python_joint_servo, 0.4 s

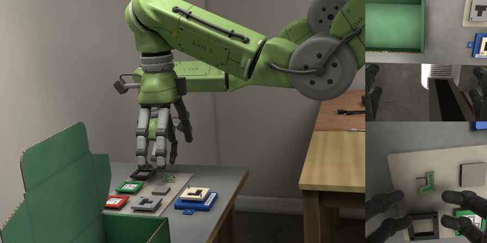R joints -5 -3 47 47 144 112 62, 520 -158 41, -1 0 -100, 7 100 0, 47, tips 18 -35 136, 18 27 130, -18 27 130, -18 -27 130. L joints -5 -57 89 83 113 156 -152, 353 175 217, 0 0 -100, 0 -100 0, 126, tips 18 74 147, 18 -74 147, -18 -74 147, -18 74 147. Torso joints 818. Base. Camera 18 953 495, 35 -90 -26, -94 -33 -9
right.servo_j([-0.088, -0.046, 0.818, 0.827, 2.505, 1.958, 1.087])
right.gripper.move(0.047)
right.move_thumb(0.018, -0.035, 0.136)
right.move_index(0.018, 0.027, 0.130)
right.move_middle(-0.018, 0.027, 0.130)
right.move_ring(-0.018, -0.027, 0.130)
left.servo_j([-0.083, -0.987, 1.555, 1.452, 1.980, 2.715, -2.649])
left.gripper.move(0.126)
left.move_thumb(0.018, 0.074, 0.147)
left.move_index(0.018, -0.074, 0.147)
left.move_middle(-0.018, -0.074, 0.147)
left.move_ring(-0.018, 0.074, 0.147)
torso.move(0.818)
base.move(0.000, 0.000, 0.000)

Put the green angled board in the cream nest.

right.servo_j([-0.091, -0.050, 0.819, 0.833, 2.503, 1.954, 1.093])
right.gripper.move(0.036)
right.move_thumb(0.018, -0.029, 0.132)
right.move_index(0.018, 0.023, 0.130)
right.move_middle(-0.018, 0.023, 0.130)
right.move_ring(-0.018, -0.024, 0.130)
left.servo_j([-0.083, -0.986, 1.556, 1.450, 1.980, 2.716, -2.649])
